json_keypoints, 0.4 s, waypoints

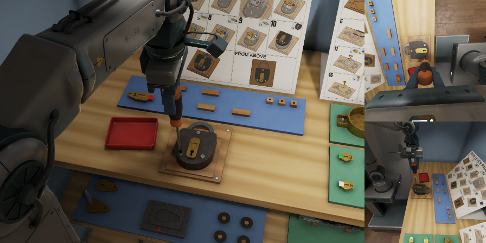R 389 -82 1063, 1 0 -100, -100 -5 -1, 31. Camera -93 -257 1584, 63 21 -75, 25 -97 -6
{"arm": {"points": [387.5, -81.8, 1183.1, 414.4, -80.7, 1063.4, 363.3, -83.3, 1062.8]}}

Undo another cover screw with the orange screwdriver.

{"arm": {"points": [384.9, -82.5, 1189.1, 393.8, -77.7, 1069.1, 377.0, -89.0, 1069.1]}}
